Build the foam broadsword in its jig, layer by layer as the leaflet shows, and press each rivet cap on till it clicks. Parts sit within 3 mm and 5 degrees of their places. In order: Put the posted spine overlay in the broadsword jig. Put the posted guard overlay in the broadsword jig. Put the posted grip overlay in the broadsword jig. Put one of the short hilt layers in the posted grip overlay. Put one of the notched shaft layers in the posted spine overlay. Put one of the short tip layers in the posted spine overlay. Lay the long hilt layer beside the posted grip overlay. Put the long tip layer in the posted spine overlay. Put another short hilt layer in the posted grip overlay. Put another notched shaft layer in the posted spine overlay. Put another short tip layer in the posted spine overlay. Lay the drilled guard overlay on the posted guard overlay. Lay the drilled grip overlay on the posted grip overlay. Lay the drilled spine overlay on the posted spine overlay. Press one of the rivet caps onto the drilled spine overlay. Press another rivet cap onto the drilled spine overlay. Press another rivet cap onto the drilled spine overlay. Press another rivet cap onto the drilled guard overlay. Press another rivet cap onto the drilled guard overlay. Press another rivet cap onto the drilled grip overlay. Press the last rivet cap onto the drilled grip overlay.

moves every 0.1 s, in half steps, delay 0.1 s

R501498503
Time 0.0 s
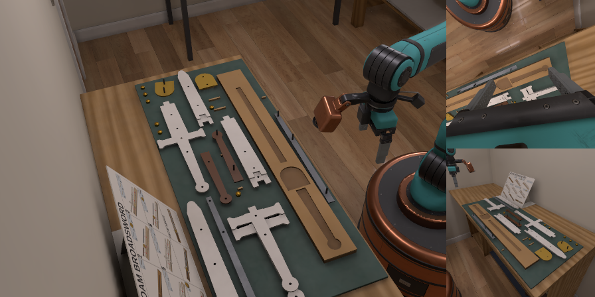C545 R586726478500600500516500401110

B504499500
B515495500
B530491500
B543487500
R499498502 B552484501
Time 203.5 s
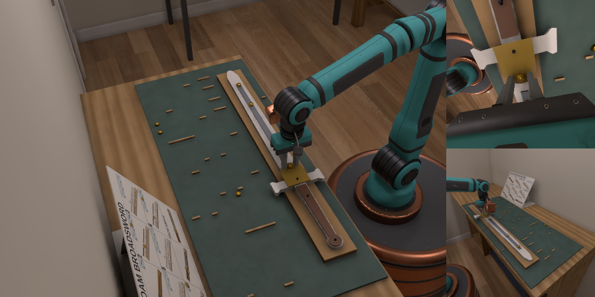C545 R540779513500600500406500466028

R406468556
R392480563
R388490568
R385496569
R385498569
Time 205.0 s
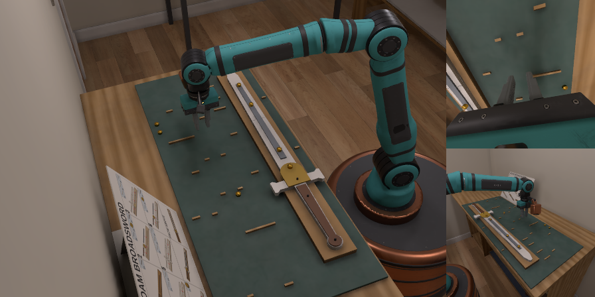C545 R470772553501600500406500465025

R385500569
R388500568
R389502566
R394510564
R404518557
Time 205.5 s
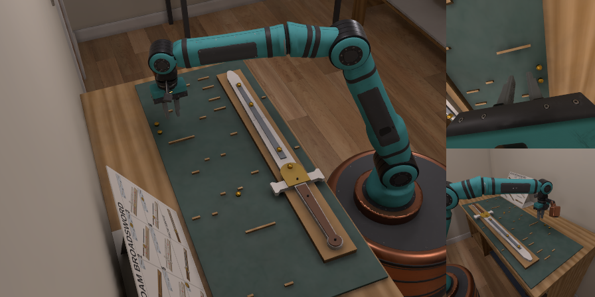C545 R445773568500600500406500465025

R431526541
R458528525
R482524510
R495518502
hold
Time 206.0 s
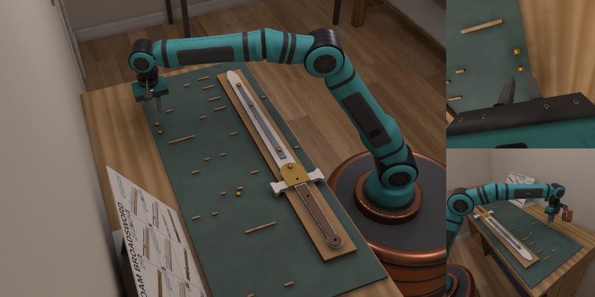C545 R430778576500600500406500465025

R503502499
R503498499
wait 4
R503496497
hold
hold
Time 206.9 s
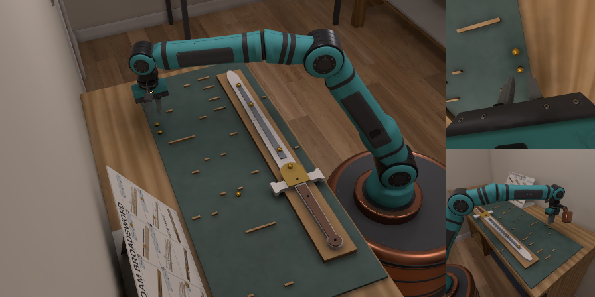C545 R430780576500600500406500465025

hold
R501510498
R501524498
R501534498
R503536499
R503534499
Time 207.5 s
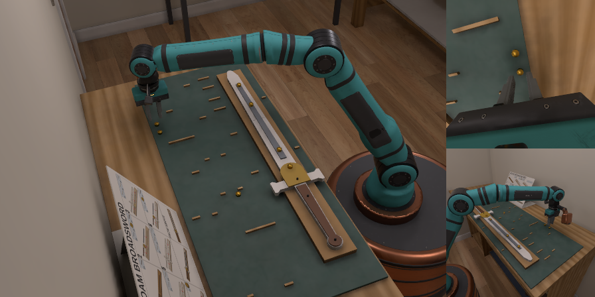C545 R430783576500600500406500465025

R503530499
R503522499
R503516499
hold
hold
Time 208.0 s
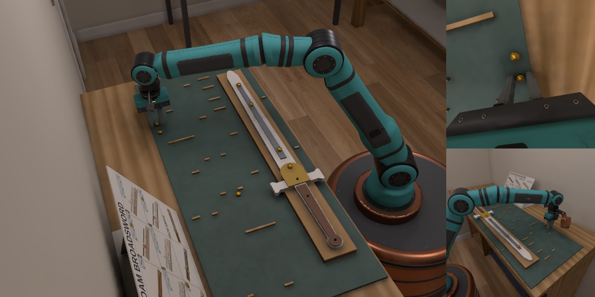C545 R430790576500600500406500465025

hold
hold
R503498499500500500475
hold
hold
hold
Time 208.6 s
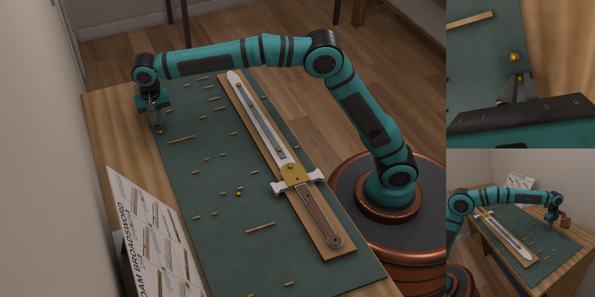C545 R430790576500600500406500465015

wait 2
R503478499
R503456497
R507422494
R518404489
R547412469
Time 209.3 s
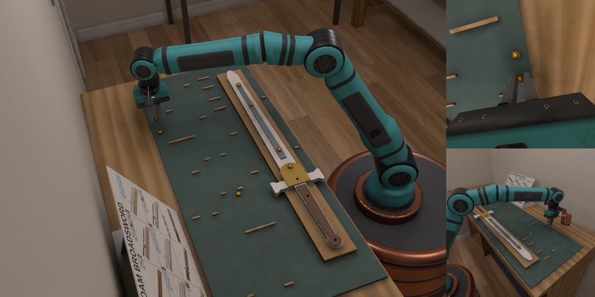C545 R430784576500600500406500465015

R579436448
R604462431
R613480424
R615492425
R613498424
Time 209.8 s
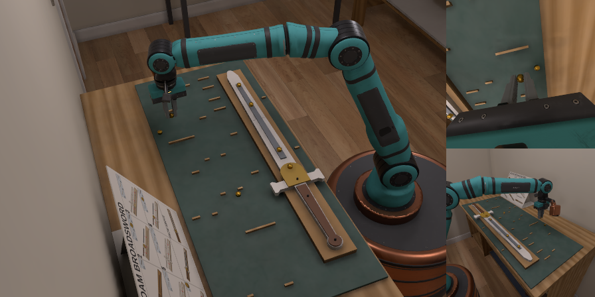C545 R446772565500600500406500466015

R615498425
R616496423
R616496423
R615496425
R615498425
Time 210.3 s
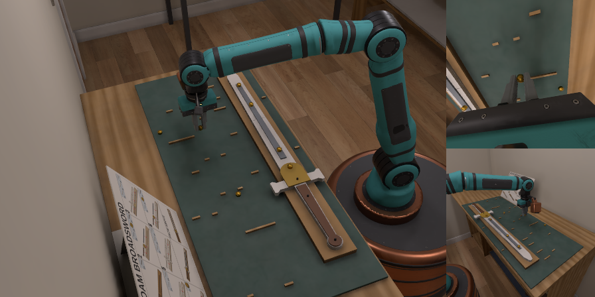C545 R474772547500600500406500465015

R615498425
R615498425
R615498425
R615498425
R615496425
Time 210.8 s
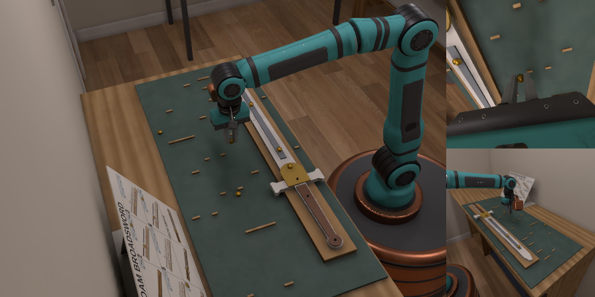C545 R498772531500600500406500466015

R614496427
R614496427
R615498425
R615498425
R613502426
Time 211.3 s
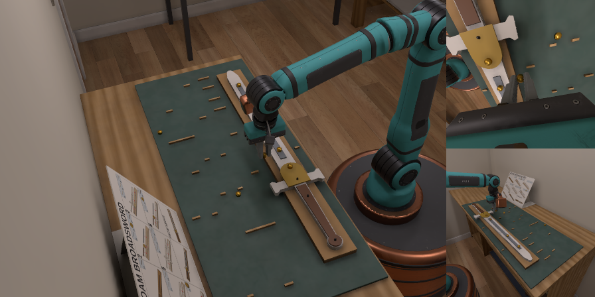C545 R523772515499600501406500466015

R609506429
R593516441
R571520455
R541524472
R519522487
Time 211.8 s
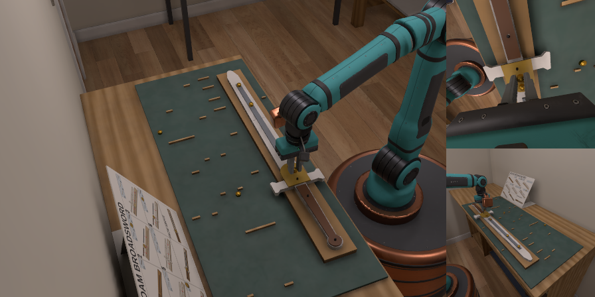C545 R544775502500600500406500465015

R506516496
R503510499
hold
hold
hold
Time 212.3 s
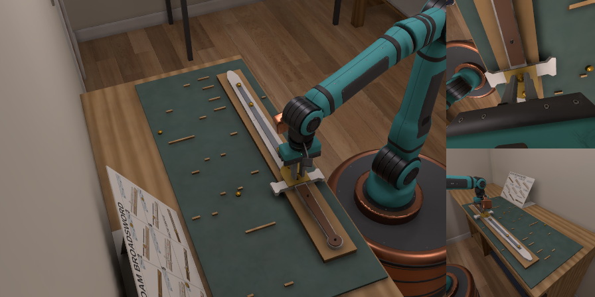C545 R545778500500600500406500465015

hold
hold
R503498503
R502498505
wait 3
R502504501
R502510501
R502512501
